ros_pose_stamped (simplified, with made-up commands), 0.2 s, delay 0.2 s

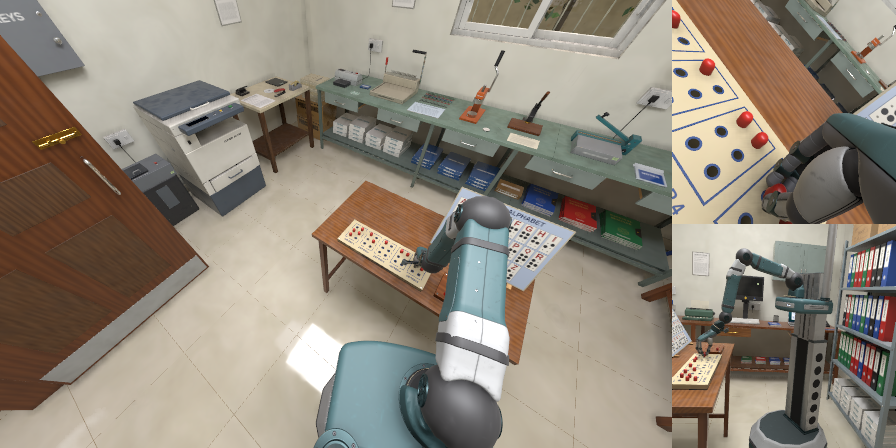R 592 -57 50, 0 0 -100, 99 -14 0, 7, tips 14 35 124, 22 56 126, 4 58 125. Base. Camera 14 190 962, 62 14 -78, 22 -98 0
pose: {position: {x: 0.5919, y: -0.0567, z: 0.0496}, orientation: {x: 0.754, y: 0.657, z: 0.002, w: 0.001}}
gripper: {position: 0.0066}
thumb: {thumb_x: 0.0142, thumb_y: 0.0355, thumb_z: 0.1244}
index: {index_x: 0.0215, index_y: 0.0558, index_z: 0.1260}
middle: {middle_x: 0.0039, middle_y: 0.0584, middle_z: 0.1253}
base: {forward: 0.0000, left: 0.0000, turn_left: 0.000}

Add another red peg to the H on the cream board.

pose: {position: {x: 0.5921, y: -0.0569, z: 0.0411}, orientation: {x: 0.755, y: 0.656, z: 0.001, w: 0.001}}
gripper: {position: 0.0165}
thumb: {thumb_x: 0.0141, thumb_y: 0.0295, thumb_z: 0.1246}
index: {index_x: 0.0218, index_y: 0.0617, index_z: 0.1262}
middle: {middle_x: 0.0038, middle_y: 0.0642, middle_z: 0.1253}
base: {forward: 0.0000, left: 0.0000, turn_left: -0.001}
